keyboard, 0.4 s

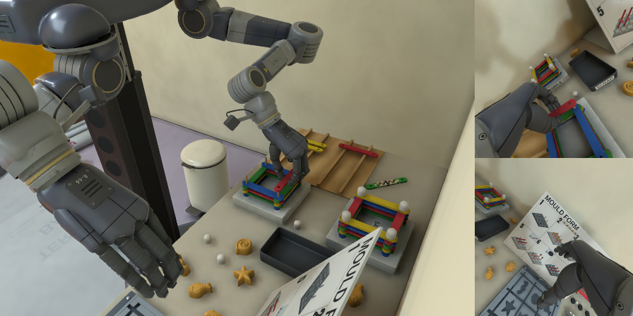R -153 344 280, 0 100 0, 90 0 -43, 96, tips 15 -12 123, 21 106 124, 4 106 125, -13 107 122, -28 104 102. L 83 522 639, 0 100 0, -81 0 58, 13, tips 15 -33 125, 24 -61 125, 7 -62 125, -10 -40 65, -22 -39 58. Base. Camera 1397, -4 58 81, 100 7 0

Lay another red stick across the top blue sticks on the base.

L> a1 f4 w2 x4
